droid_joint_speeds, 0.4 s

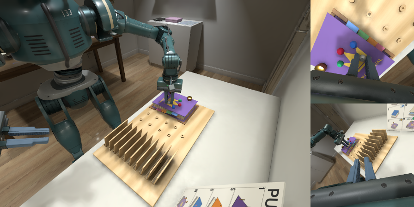R joints 72 78 -86 120 -41 33 -42, 415 -164 236, 26 87 -42, 80 -43 -41, 12. L joints 38 66 -53 113 68 -87 -15, 385 323 65, 0 0 -100, -83 -56 0, 17. Torso joints 387. Base. Camera 777 -105 522, -59 50 -63, 66 75 -2

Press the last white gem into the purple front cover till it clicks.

[0.00, -0.01, 0.00, -0.01, -0.01, 0.00, 0.01, 0.89, -0.04, -0.03, -0.03, -0.06, -0.05, 0.06, -0.02, 1.00, -0.001, 0.000, 0.000, 0.000]
